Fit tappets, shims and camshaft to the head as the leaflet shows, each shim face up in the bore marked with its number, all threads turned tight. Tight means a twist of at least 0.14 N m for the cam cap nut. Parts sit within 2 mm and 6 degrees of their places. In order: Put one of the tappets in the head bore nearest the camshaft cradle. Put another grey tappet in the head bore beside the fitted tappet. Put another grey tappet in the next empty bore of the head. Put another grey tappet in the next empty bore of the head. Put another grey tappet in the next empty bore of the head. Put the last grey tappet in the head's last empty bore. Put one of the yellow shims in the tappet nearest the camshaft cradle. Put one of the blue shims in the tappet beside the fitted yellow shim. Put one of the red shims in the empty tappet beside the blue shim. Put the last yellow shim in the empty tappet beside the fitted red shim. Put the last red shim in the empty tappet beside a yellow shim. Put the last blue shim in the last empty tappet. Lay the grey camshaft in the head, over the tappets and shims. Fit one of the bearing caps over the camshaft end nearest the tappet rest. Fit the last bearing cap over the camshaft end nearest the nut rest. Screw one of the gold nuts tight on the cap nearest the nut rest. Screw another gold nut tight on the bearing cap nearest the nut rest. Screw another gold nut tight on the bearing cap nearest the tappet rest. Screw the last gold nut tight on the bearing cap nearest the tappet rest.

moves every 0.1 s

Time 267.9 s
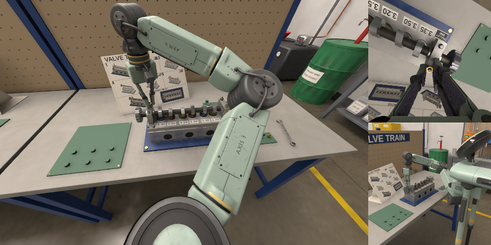C544 R467569351500600500410500457013e545539316 E493545

R499500500500561499497e500479487
R499500500500562500497e500488493
R499500500501563500497e500496498
R499500500500563500497e499498499
R499500500500562500506e499500500
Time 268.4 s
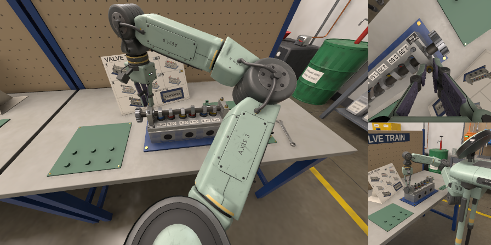C544 R467570351500600500414500551013e545533313 E493545

R499500500500561500500e499503502
R499500501500562500500e499498500
R500500501500561500500e500498499
R500500501500562500500e500501501
R500500501500561500500e500502501
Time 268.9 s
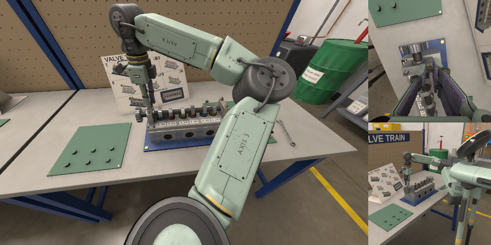C544 R467570352500600500505500600013e544533313 E493545

R500500500500561500500e500501501
R500500500500562500500e500500500
R501500500500562500500e500498499
R501500500500562500500e500500500
R501500500500563500500e499499500
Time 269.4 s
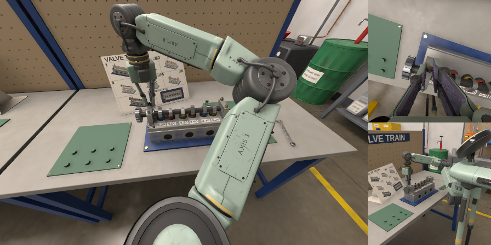C544 R467570352500600500595500531013e544533313 E493545

R501500500500561500500e500498499
R501500500500562500500e500501500
R501500499500561500500e500503502
R501500499500562500500e501500499
R500500499500562500500e500499500
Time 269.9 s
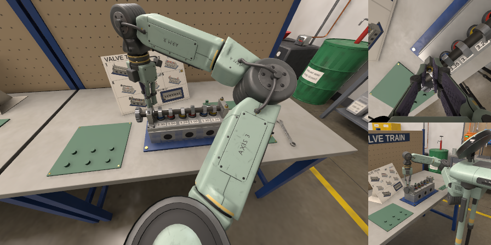C544 R467570352500600500579500439013e545533312 E493545

R500500499500561500500e500495496
R500500499500541500500
R500500500500519500500
hold
hold
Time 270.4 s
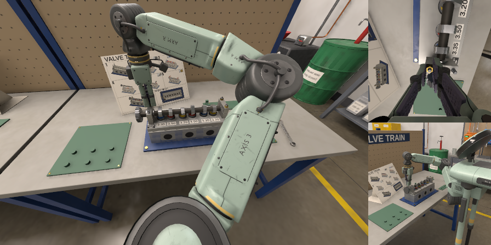C544 R468569352500600500521500402013e545531311 E493545

R500500500500500500510
R500500500500500500509
hold
hold
R500500500500499500500
